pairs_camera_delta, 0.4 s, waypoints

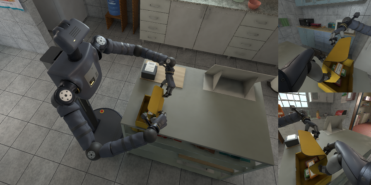R 108 148 1042, -18 -8 98, 89 -44 12, 44, tips 14 16 124, 24 75 125, 6 75 125, -10 40 66, -21 39 59. L 161 4 1142, -50 77 40, -49 -63 60, 44, tips 15 -16 124, 23 -76 126, 6 -75 125, -10 -41 66, -21 -39 60. Base. Camera 2002, 1 -56 -83

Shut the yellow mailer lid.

R: position x=-30 y=+3 z=+21 rotation rx=-2.9 ry=+11.4 rz=-7.2 grip=-4 thumb thumb_x=+2 thumb_y=+3 thumb_z=+1 index index_x=+0 index_y=+0 index_z=+0 middle middle_x=+0 middle_y=+0 middle_z=+0 ring ring_x=+0 ring_y=+0 ring_z=+1 little little_x=+1 little_y=+0 little_z=+0 | L: position x=-30 y=+4 z=+19 rotation rx=-5.6 ry=+10.4 rz=-7.5 grip=-4 thumb thumb_x=+1 thumb_y=-4 thumb_z=+0 index index_x=+0 index_y=+0 index_z=+0 middle middle_x=+0 middle_y=+0 middle_z=+0 ring ring_x=+0 ring_y=+0 ring_z=+0 little little_x=+0 little_y=+0 little_z=+0 | base forward=+0 left=+0 turn_left=+0.0
